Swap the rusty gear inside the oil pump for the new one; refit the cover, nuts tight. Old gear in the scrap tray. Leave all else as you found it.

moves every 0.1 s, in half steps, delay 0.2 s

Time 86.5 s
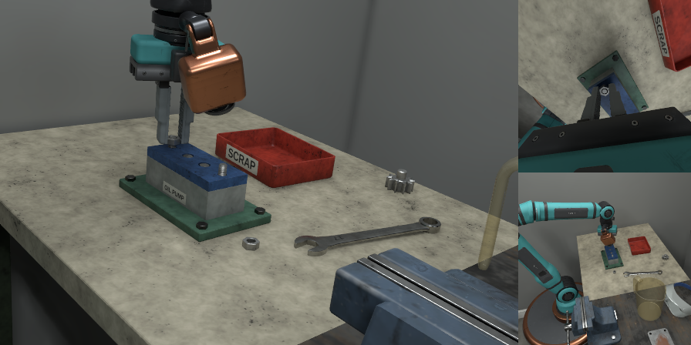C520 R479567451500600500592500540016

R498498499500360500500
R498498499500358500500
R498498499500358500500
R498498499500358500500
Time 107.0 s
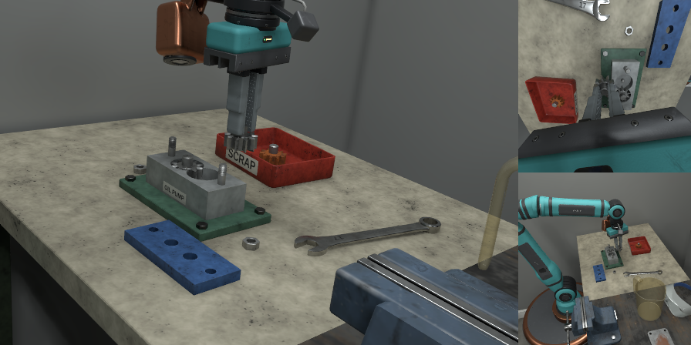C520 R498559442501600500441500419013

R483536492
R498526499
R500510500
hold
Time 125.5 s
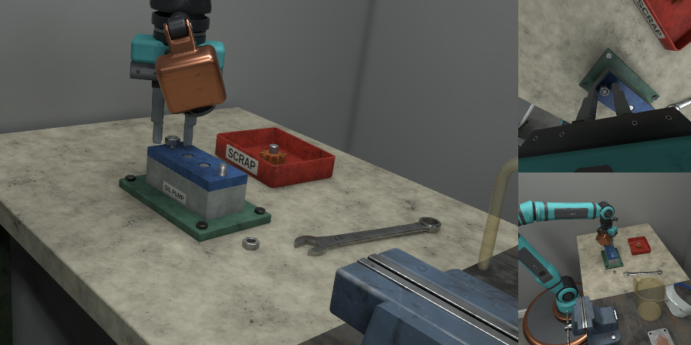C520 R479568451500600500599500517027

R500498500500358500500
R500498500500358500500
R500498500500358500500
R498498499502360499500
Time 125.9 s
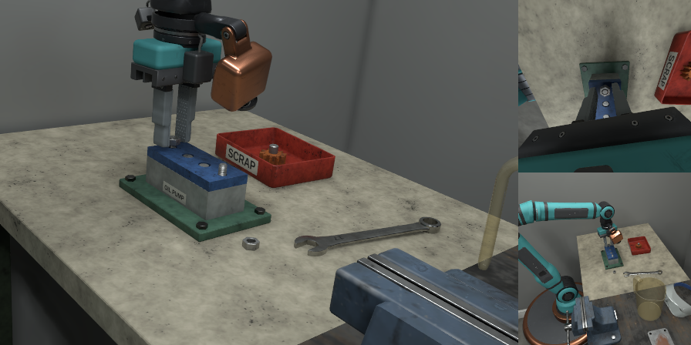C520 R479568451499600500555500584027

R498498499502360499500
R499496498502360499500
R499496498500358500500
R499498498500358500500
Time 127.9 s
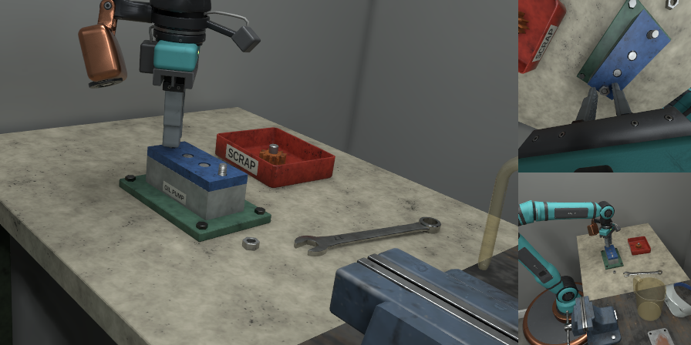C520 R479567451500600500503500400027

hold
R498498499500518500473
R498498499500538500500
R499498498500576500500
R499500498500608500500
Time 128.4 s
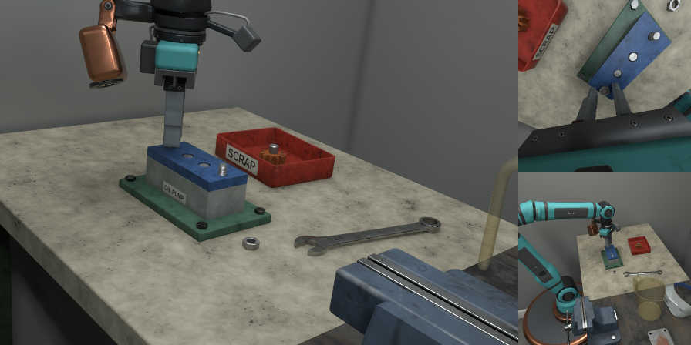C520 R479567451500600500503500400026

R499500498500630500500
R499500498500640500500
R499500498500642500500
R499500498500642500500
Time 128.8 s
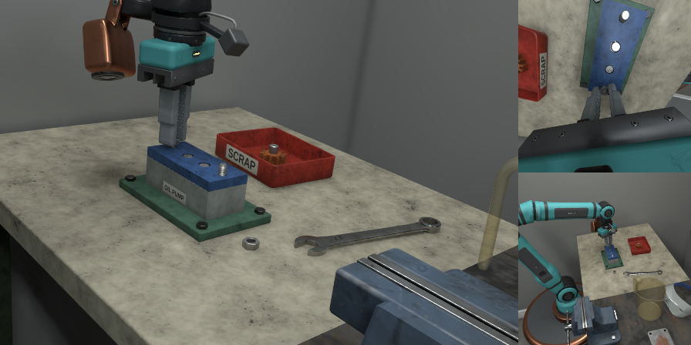C520 R479567451500600500452500412016

R499500498500642500500
R499500498499642498500
R499500498499640498500
R499500498499640498500
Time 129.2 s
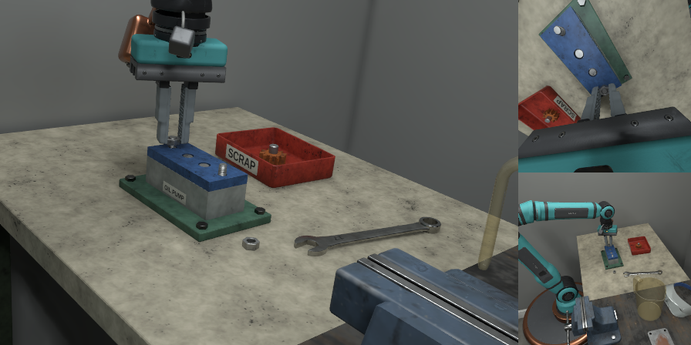C520 R479567451499600500403499476016

R499500498500640500500
R499500498500642500500
R498500499500642500500
R498500499499642498500
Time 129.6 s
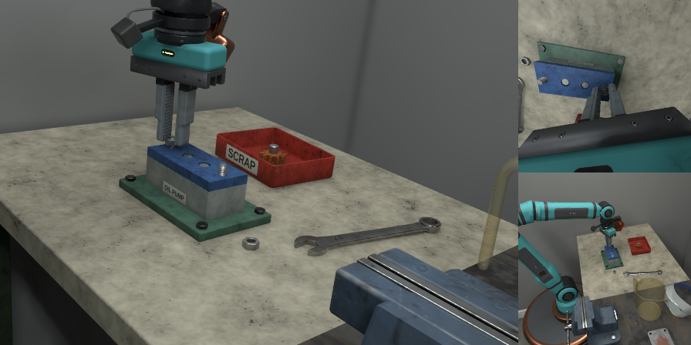C520 R479568451500600500416500555016

R498500499500642500500
R498500499500642500500
R498500499498640501500
R498500499498640501500
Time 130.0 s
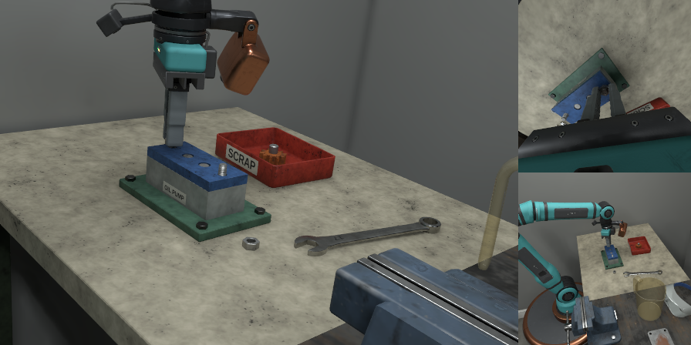C520 R479568451500600500484500599016

R498500499498640501500
R498500499500642500500
R498500499500642500500
R498500499500642500500
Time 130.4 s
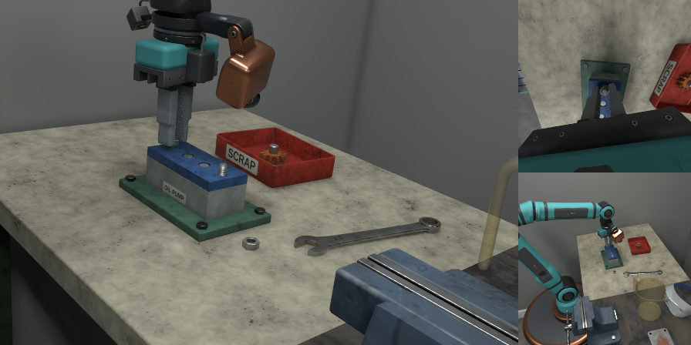C520 R479568451500600500561500579016

R498500499501642502500
R498500499501636502500
R498500499501612502500
R499500498500580500500
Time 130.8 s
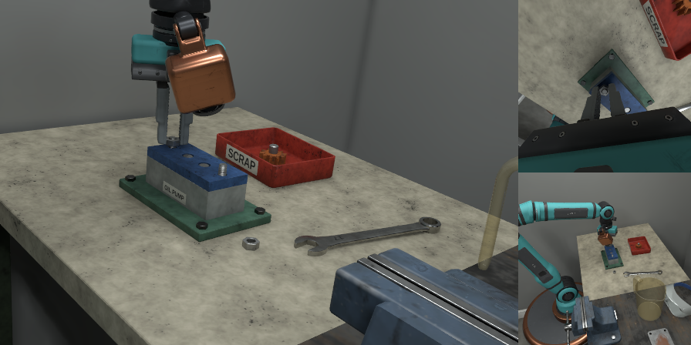C520 R479568451500600500600500509016

R499500498500546500500
hold
hold
hold
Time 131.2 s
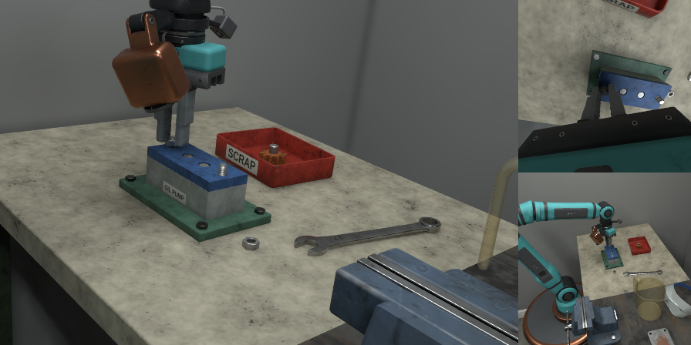C520 R479568451500600500589500455016

hold
R498500499500482500511
R498500499500460500500
R499500498500422500500
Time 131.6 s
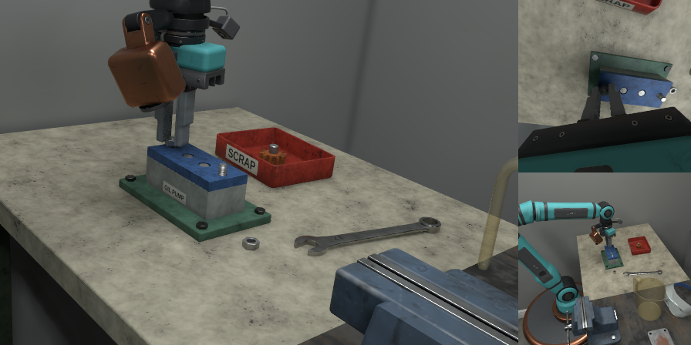C520 R479568451500600500588500453016

R500498500500392500500
R500498500500370500500
R498498501500362500500
R498498499500358500500
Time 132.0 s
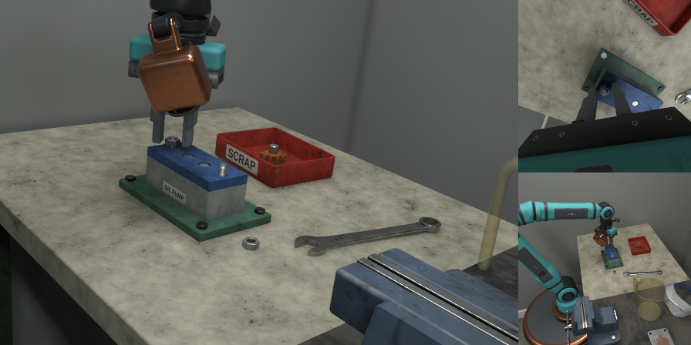C520 R479568451500600500600500497027

R498498499500358500500
R499498498500358500500
R499498498500360500500
R499498498502360499500
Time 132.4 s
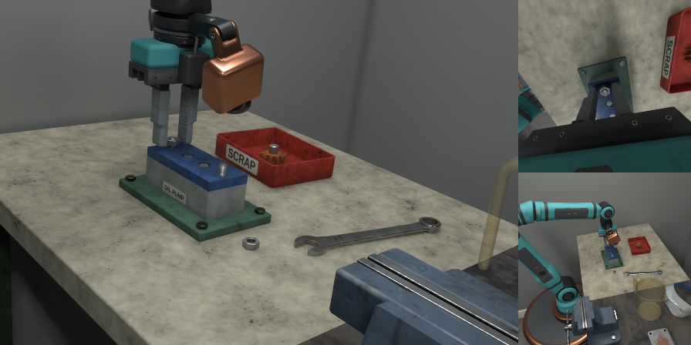C520 R479568451499600500571501571027

R498498499502358499500
R498498499502358499500
R498498499500358500500
R500498500500360500500
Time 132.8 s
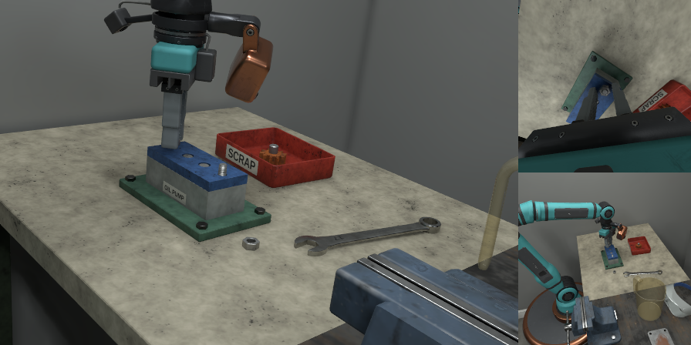C520 R479568451499600500496500600027

R500498500500360500500
R500498500502358499500
R499498498502358499500
R499498498502358499500
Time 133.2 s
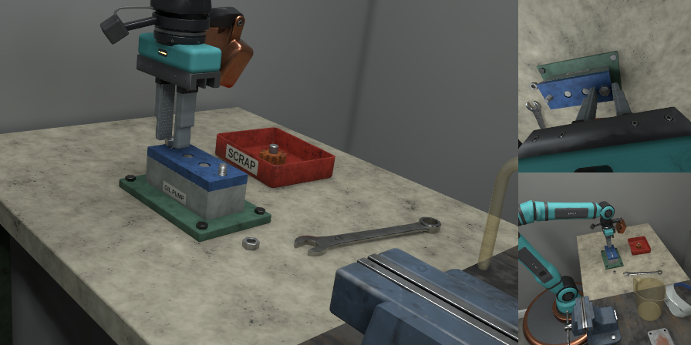C520 R479568451500600499424500565027

R499498498500360500500
R498498499500360500500
R498498499500358500500
R498498499500358500500
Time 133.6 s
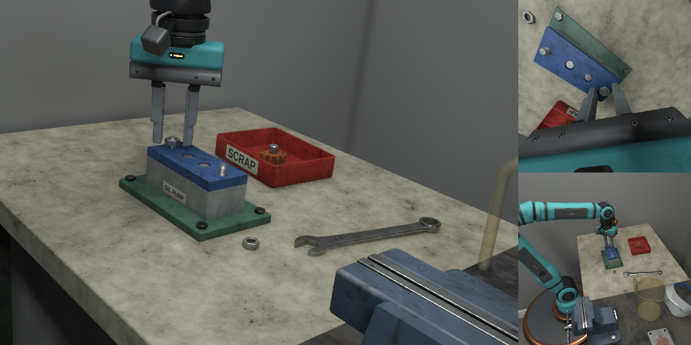C520 R479568451500600500401500489027

R500498500500358500500
R500498500500360500500
R500498500500364500500
R499498498498388501500
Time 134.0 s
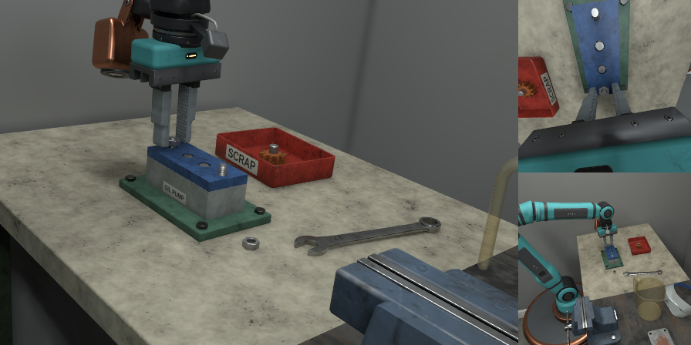C520 R479568451500600500441500419027

R498498499498418501500
R498498499500454500500
R498500501500480500500
hold
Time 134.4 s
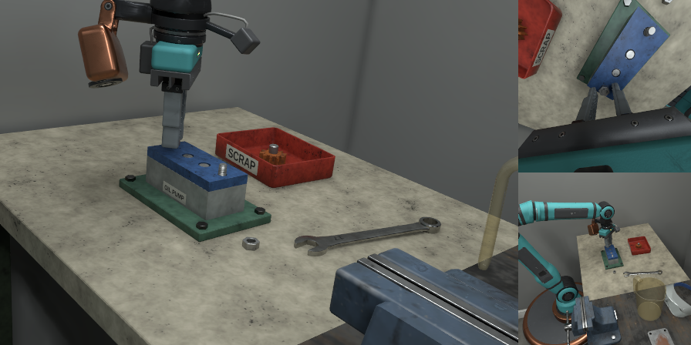C520 R479568451500600500499500400027

hold
R499498498
hold
hold
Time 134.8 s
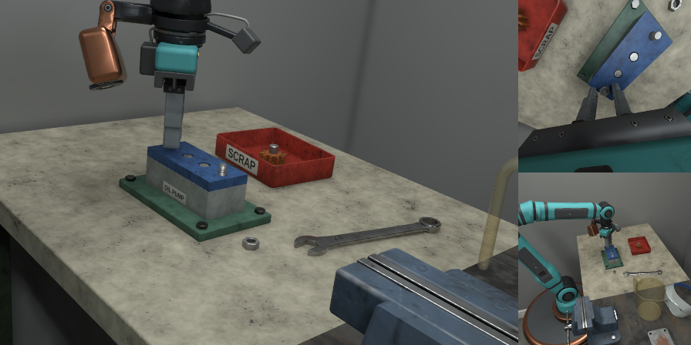C520 R479568451500600500504500400027

R499498498500516500473
R499498498500538500500
R498498501500576500500
R498498499500608500500
R498498499500632500500
R498498499500640500500
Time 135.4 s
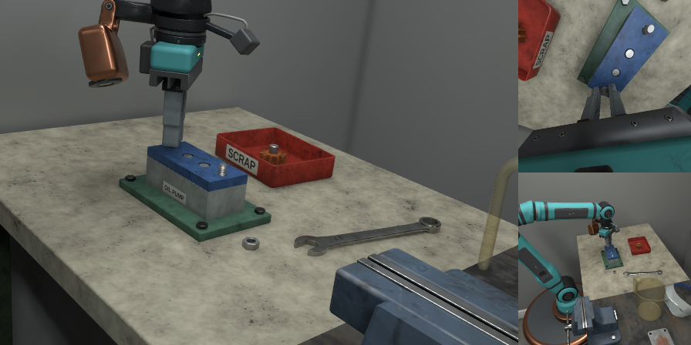C520 R479568451500600500478500402016

R499498498500642500500
R499498498500640500500
R499498498500640500500
R499498498500640500500
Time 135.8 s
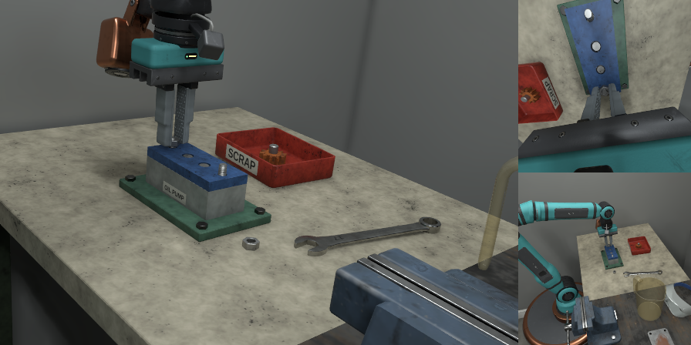C520 R479568451500600500420500439016

R498498499500642500500
R498498499499642498500
R498498499499642498500
R499498498500642500500
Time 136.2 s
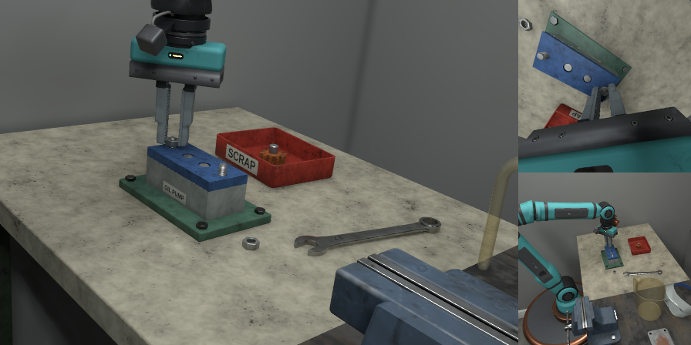C520 R479568451499600500401499517016

R499498498500642500500
R499498498500640500500
R499498498500640500500
R499498498498640501500
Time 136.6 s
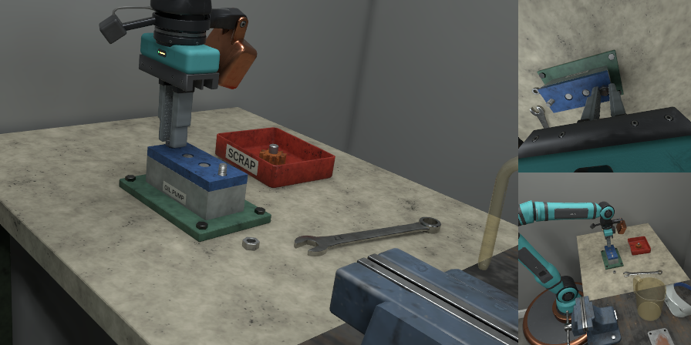C520 R479568451499600500455499589016

R499498498498642501500
R499498498498642501500
R499498498498642499500
R499498498498642501500
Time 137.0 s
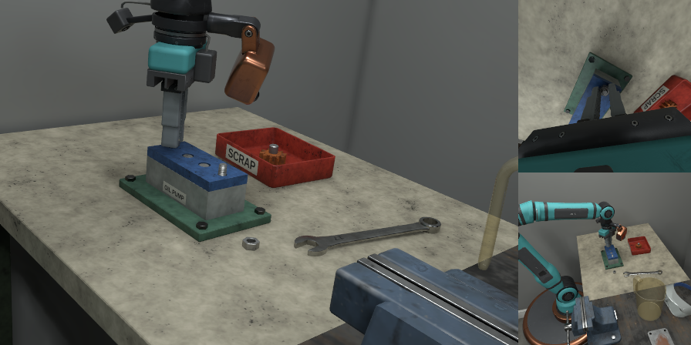C520 R479568451499600500524500597016

R499498498498640501500
R499498498500640500500
R499498498500640500500
R499498498500638500500
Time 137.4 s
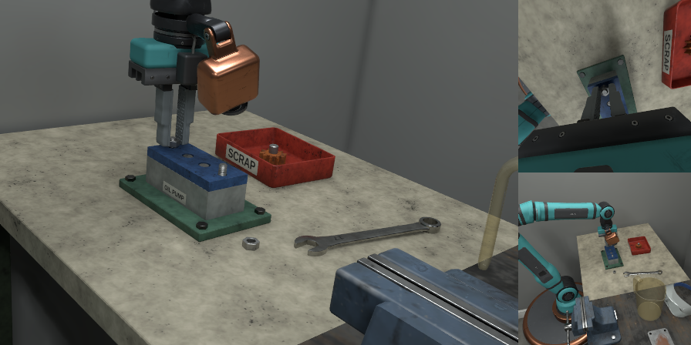C520 R479568451500600500592500539016

R499498498498614501500
R498498499498582501500
R498498499500544500500
R499498498500520500500
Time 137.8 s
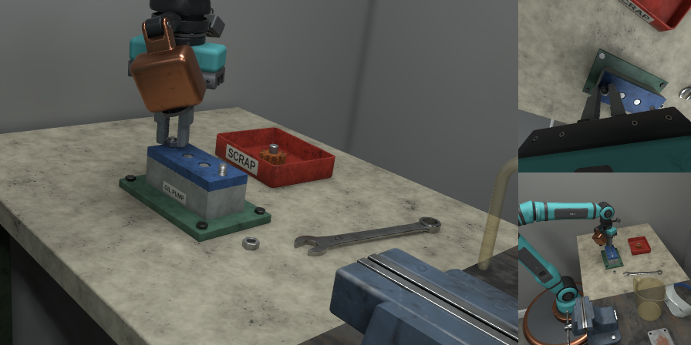C520 R479568451500600500596500472016

hold
hold
hold
R499498498500482500511
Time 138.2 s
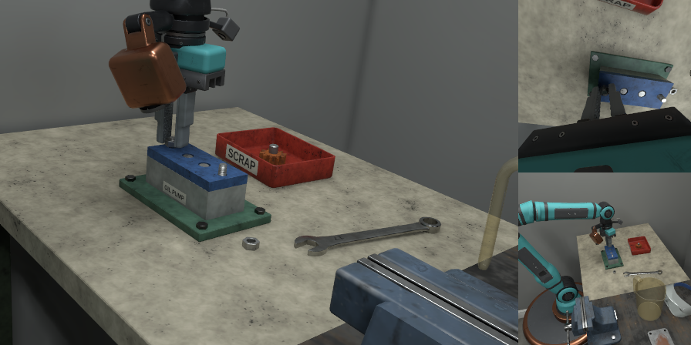C520 R479568451500600500588500453016

R499498498500462500500
R498498499500424500500
R498498499500392500500
R498498499500370500500
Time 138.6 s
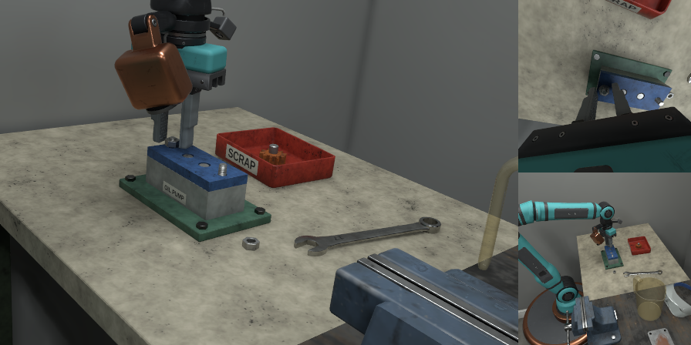C520 R479568451500600500594500465027

R499498498500360500500
R500498500500358500500
R498498501500358500500
R498498499500360500500
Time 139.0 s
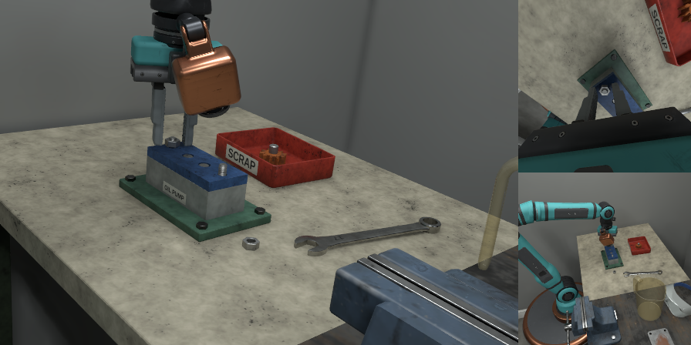C520 R479568451500600500593500537027

R498498499502360499500
R499498498502358499500
R499498498502358499500
R499498498500358500500
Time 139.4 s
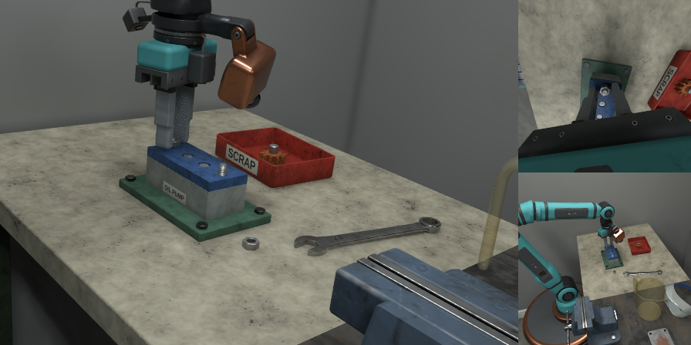C520 R479568451500600500537500593027

R498498499500360500500
R498500501500360500500
R498500501502360499500
R499498498502358499500
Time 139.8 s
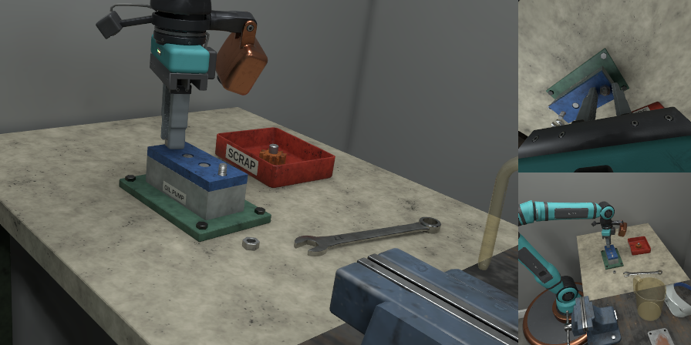C520 R479568451500600499457500590027

R499498498500358500500
R499498498500358500500
R500498500500358500500
R499498498500358500500
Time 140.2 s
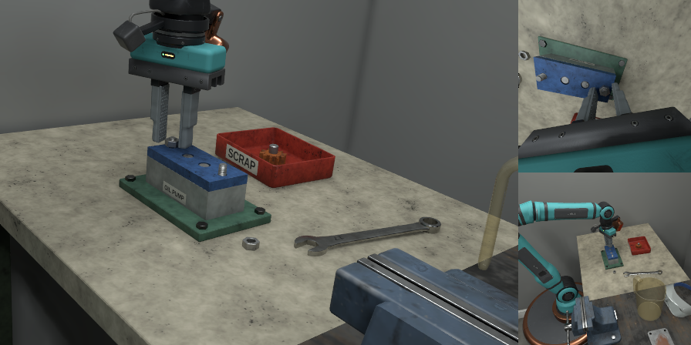C520 R479568451500600500404500529027

R499498498500360500500
R498498499500360500500
R498498501500360500500
R498498501500358500500
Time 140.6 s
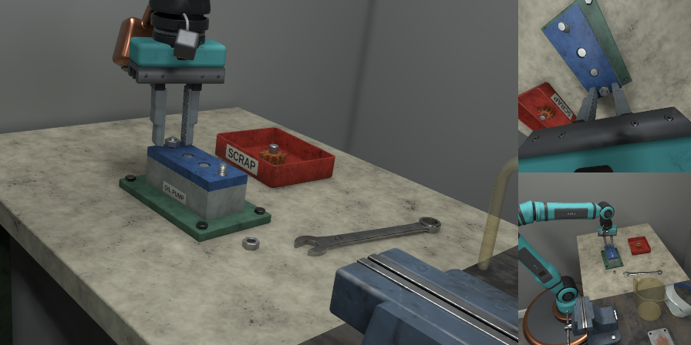C520 R479568451500600500414500450027

R500498500498364501500
R499498498498388501500
R499498498498418501500
R499498498500454500500
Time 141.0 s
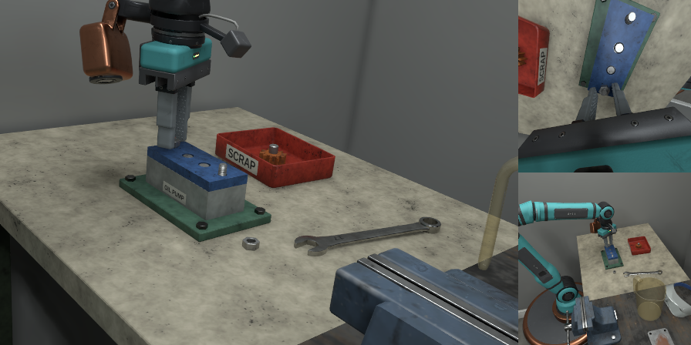C520 R479568451500600500477500403027

hold
hold
hold
hold
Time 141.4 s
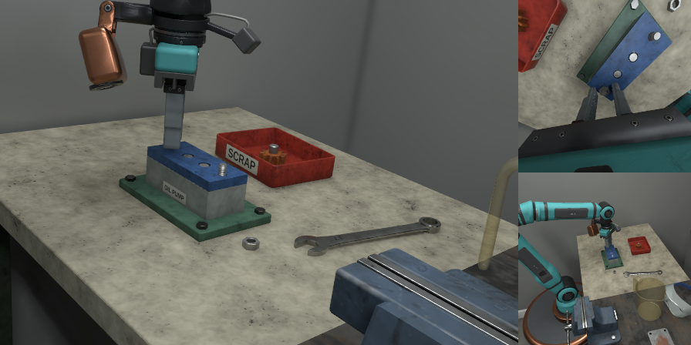C520 R479568451500600500504500400027

R498500501500516500473
R498500501500538500500
R498500501500576500500
R498500499500608500500
R498500499500632500500
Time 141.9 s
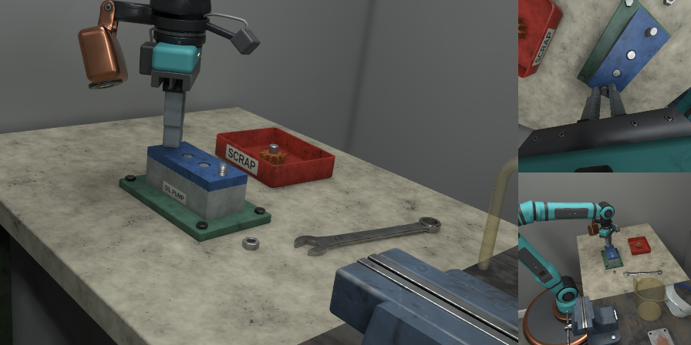C520 R479568451500600500492500400016

R498500499500640500500
R498500499500642500500
R498500499502640499500
R498500499502640499500
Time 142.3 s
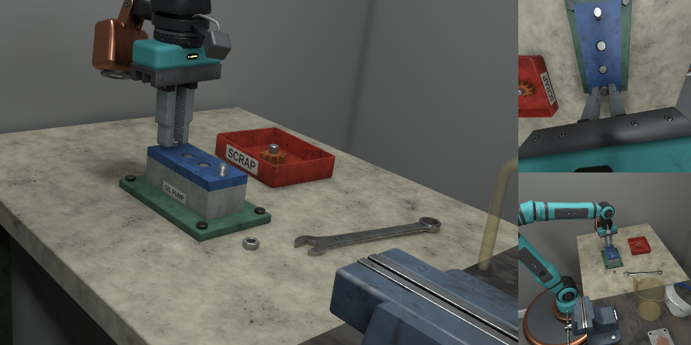C520 R479568451500600499427500432016

R498500499502640499500
R498500499500642500500
R498500499500642500500
R498500499500642500500
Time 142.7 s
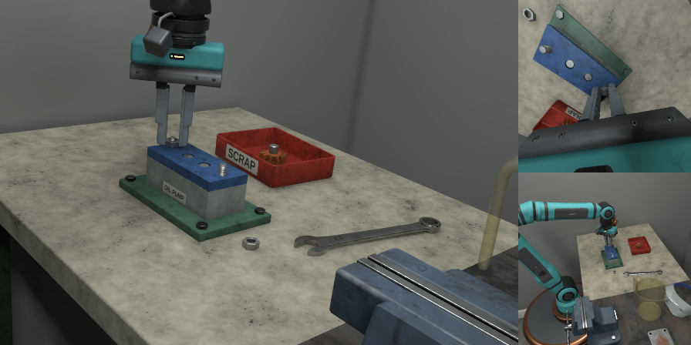C520 R479568451500600500400500506016

R498500499500642500500
R498500499500642500500
R498500499500640500500
R498500499500640500500
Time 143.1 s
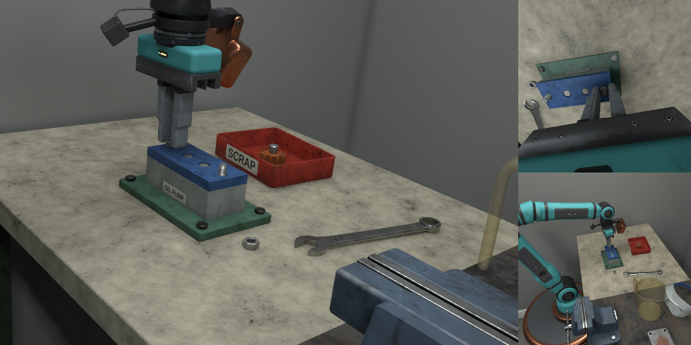C520 R479568451500600500437500578016

R499500498500640500500
R499500498500642500500
R499500498500642500500
R499500498500642500500
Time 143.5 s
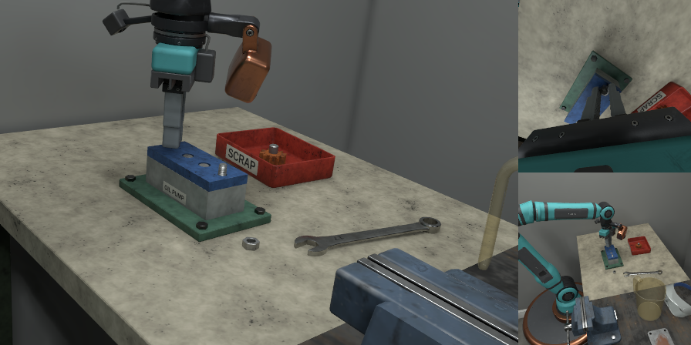C520 R479568451500600500514500599016

R498500499498642501500
R498500499498642501500
R498500499498640501500
R498500499500640500500
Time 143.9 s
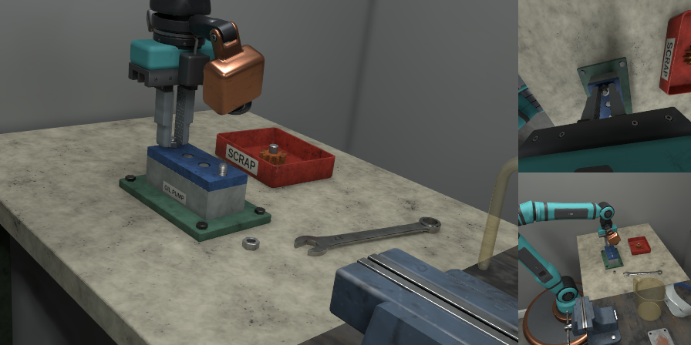C520 R479568451500600500582500557016

R498500499500636500500
R498500499500612500500
R498500499501582502500
R498500499501546502500
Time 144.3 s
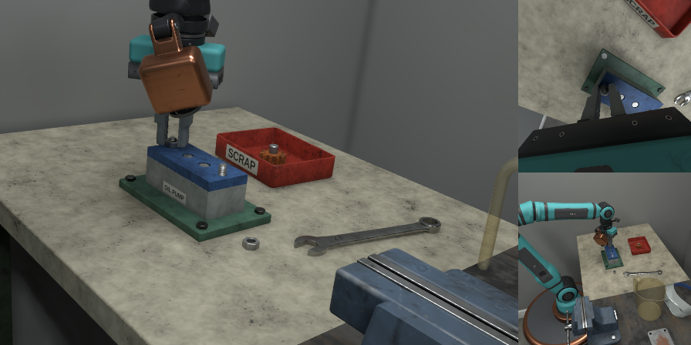C520 R479568451501600500598500480016

hold
hold
hold
hold
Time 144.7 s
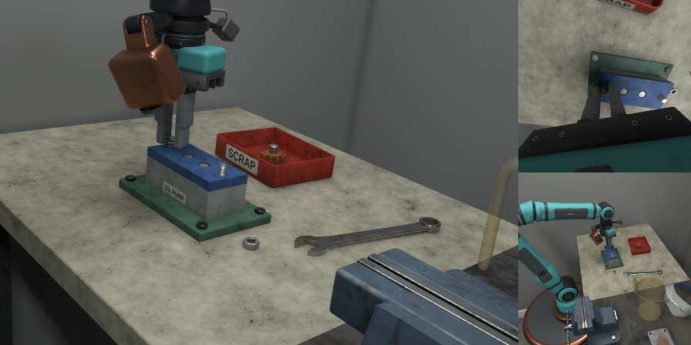C520 R479568451500600500588500453016

R498500499500482500511
R498500499500460500500
R498498499500422500500
R499498498500392500500
R499498498500370500500
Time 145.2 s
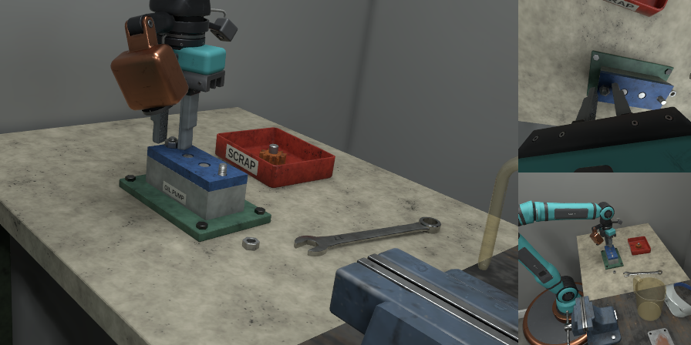C520 R479569451500600500592500460027

R499498498500362500500
R498498501500358500500
R498498501500358500500
R498498501499358498500
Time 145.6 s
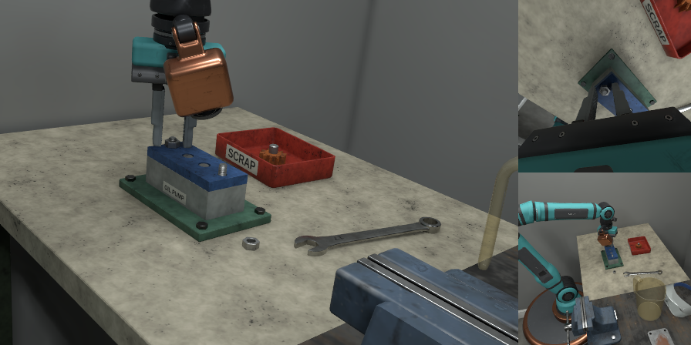C520 R479569451500600500596500526027

R499498498500358500500
R499498498502358499500
R499498498502360499500
R499498498502360499500
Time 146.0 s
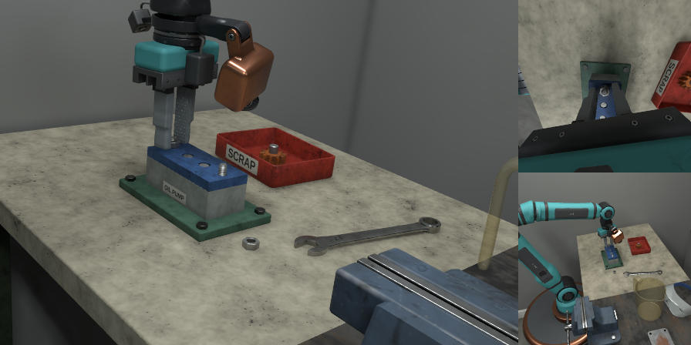C520 R479568451500600500546501589027

R498498499500360500500
R499498498500358500500
R498498501500358500500
R499498498502358499500
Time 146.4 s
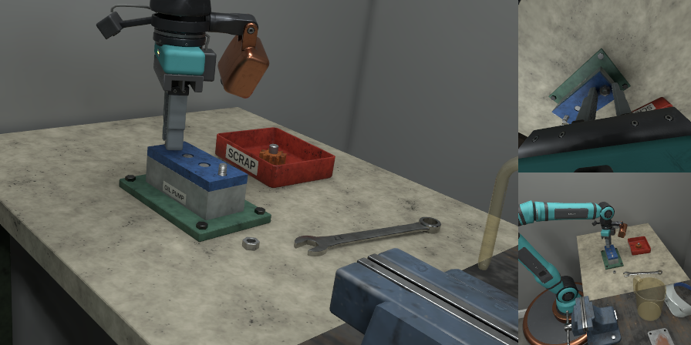C520 R479568451500600500457500590027

R498498499500358500500
R499498498500358500500
R500498500500358500500
R500498500500366500500
